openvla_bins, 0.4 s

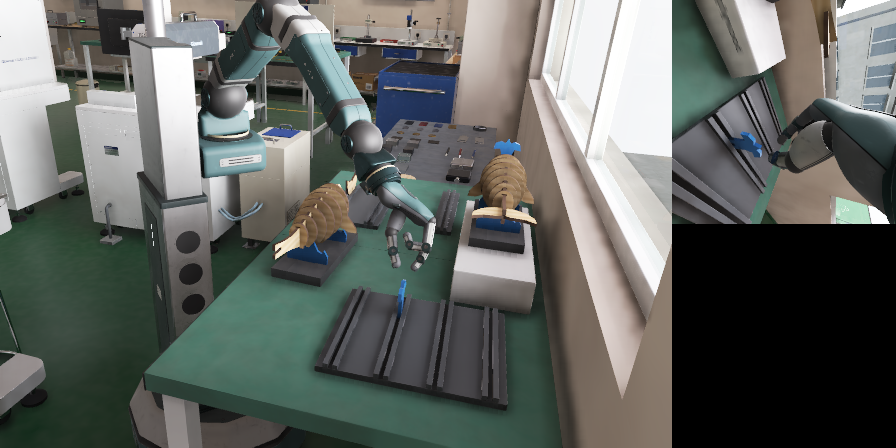R 123 66 923, -18 97 -18, 96 14 -23, 7, tips 15 31 124, 16 63 126, 7 43 75. Base. Camera 541, 3 -92 -40

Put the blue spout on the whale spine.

127 131 128 128 128 128 20 128 128 128 128 128 128 128 128 128 128 128 128
